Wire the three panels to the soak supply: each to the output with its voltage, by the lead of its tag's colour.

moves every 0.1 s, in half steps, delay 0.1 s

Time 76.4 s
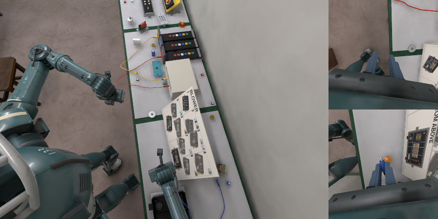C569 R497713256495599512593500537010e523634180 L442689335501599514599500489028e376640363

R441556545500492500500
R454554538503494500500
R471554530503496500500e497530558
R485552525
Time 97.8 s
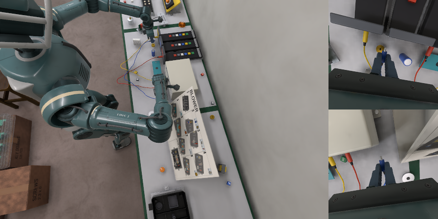C569 R505722356514599502518500402010e497634287 L483722467514599503518500402010e401654466

hold
R500502503 L503502497
R501506507 L504506493
R501510516 L506510486
R501514521 L509514480
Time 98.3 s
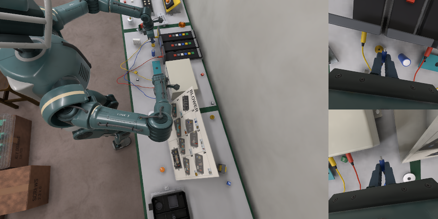C569 R505723357514599502518500402010e497634288 L483722466514599503518500402010e402654466

R501518527 L512518475
R502520528 L513518473
R504516527 L515516478
R507512521 L515512483
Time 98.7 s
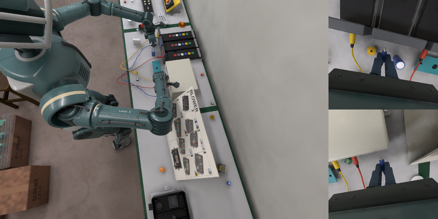C569 R505727362514599502518500402010e498637294 L486726461514599503518500402010e404656464

R511508514 L513508490
R511504509 L514504498
R514500506 L514500500
R515500505 L516500502
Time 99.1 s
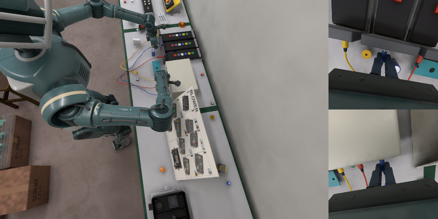C569 R507728365514599502518500402010e498638298 L489728459514599503518500402010e408657461

R516500502 L516500502
R516500502501500499500 L516500502
R520500503 L518500505
R524500505502502496500 L524500505500502497500
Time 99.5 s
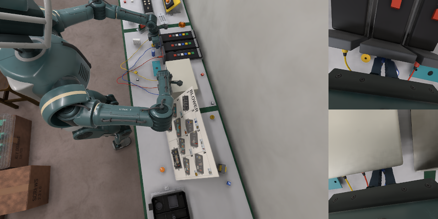C569 R510728366514599503519500402010e498639298 L492728460514599503519500402010e411657458

R530500505 L527500505502502496500
R534500507500500494500e501492510 L527500505503500494500
R531500506502500493500e500494508 L530500505e512500492
R535500508 L532500505502500493500e513494490
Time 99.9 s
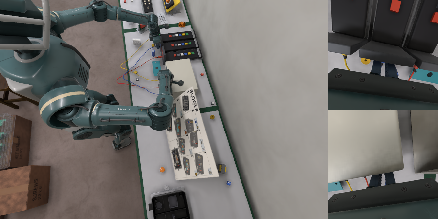C569 R511728366514599502518500402010e498639299 L493728460514599503518500402010e413658456

hold
hold
hold
R531500506 L528500506
R524500505503500494500 L524500505
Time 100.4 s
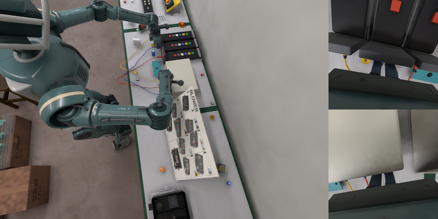C569 R511728366514599502518500402010e498639300 L493728460513599503519500402010e414658455

R516500502502500496500 L516500502500500494500
R507500502500500497500 L507500502500500497500
R501500499500500500500 L503500500
R499500499 L499500499
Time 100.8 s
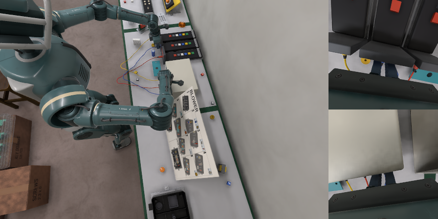C569 R511728366514599503518500402010e498638299 L493728460513599503519500402010e413657457

R497500497 L499500499
hold
L499500499499502501500
hold
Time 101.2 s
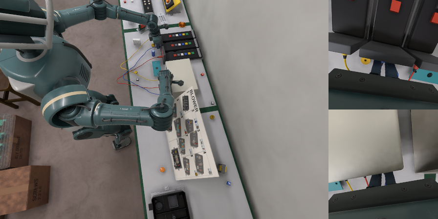C569 R511728366514599503518500402010e498638298 L493728460515599503519500402010e412657458

hold
R496500498499500501518 L496500498501500501517
L499500499
R499500499 L500498500500500500500
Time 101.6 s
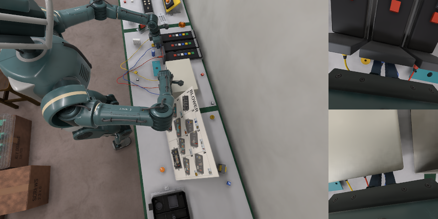C569 R511728366514599503518500402010e498638299 L493728460514599502518500402010e412657458

hold
L500500500
R500500500
R501500501 L503500500
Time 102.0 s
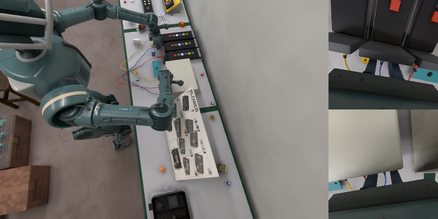C569 R511728366514599502518500402028e498638299 L493728460514599503518500402027e412657458

R501498501
R500496500 L500496500
R499484499 L497484500
R493470498 L494470500
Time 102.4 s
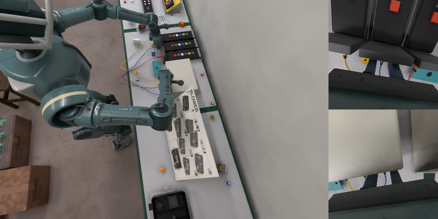C569 R511728366514599502518500402028e498638299 L493728460514599503518500402027e412657458

R483454497 L484454498
R472442494500500500540 L470442495500500500540
R458430490500500500540e496458479 L456430492500500500540
R447426487500500500540e495456480 L446424490499500501540
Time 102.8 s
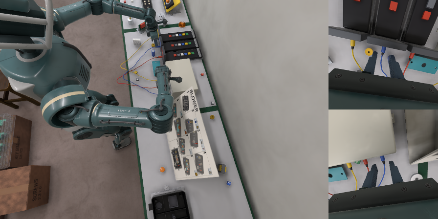C569 R506717365514599503519500402035e498634295 L488716459514599503518500402035e408653462

R441426487500500500535e493458479 L442424489499500501535
R442430489 L444430487
R456450489 L458450490
R472468494 L473466495e478480512
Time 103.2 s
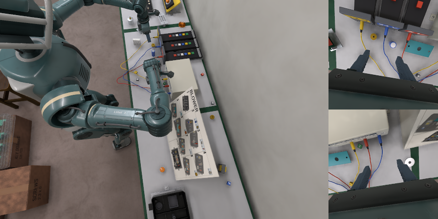C569 R494701363514599504519501402072e496625291 L476701457514599503518500402072e396646471

R487486498499500501500 L487484498
R497496500 L496496498
hold
hold
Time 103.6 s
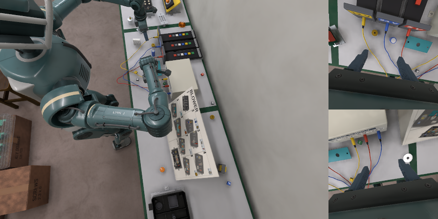C569 R492698362514599503518500402075e496622290 L473698456514599503518500402074e393644472

hold
hold
hold
hold
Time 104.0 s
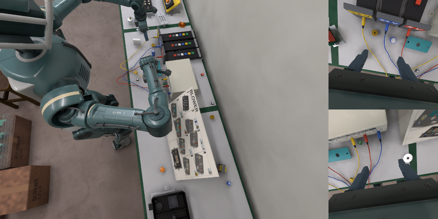C569 R492698362514599503518500402075e496622290 L474698456513599503518500402074e393644472

hold
hold
hold
hold
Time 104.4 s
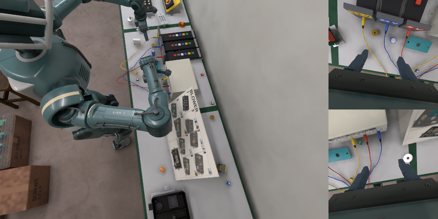C569 R492698362514599503518500402075e496622290 L474698456513599503518500402074e393644472

done
